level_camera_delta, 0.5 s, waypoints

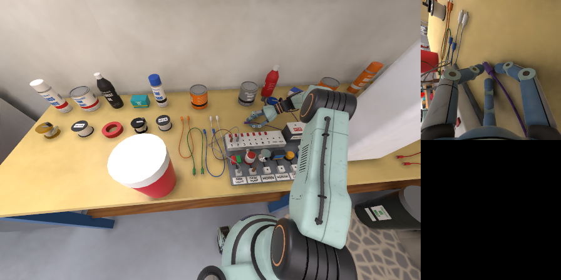R 240 623 574, -79 61 -1, 61 79 1, 24, tips 0 -22 147, 19 6 145, -18 5 146. Base. Head -5 55. Camera 639, 0 82 58, 100 0 0

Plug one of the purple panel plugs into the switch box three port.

R498504500500500500476t500505500i484497496m520494491 B500500500
